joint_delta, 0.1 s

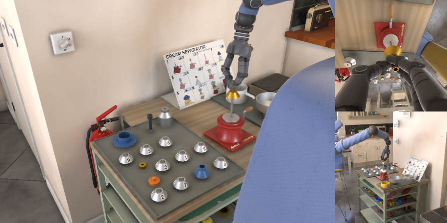R joints 126 39 -125 108 -60 34 -32, 713 -182 276, -14 24 -96, -97 -22 8, 0, tips 0 -8 174, 15 -4 171, -15 16 179. Torso joints 663. Base. Camera -288 521 849, 80 -33 -51, -39 -92 -3

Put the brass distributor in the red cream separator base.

R476521515497502495490500t500521488i500493497m500473488 B500500500
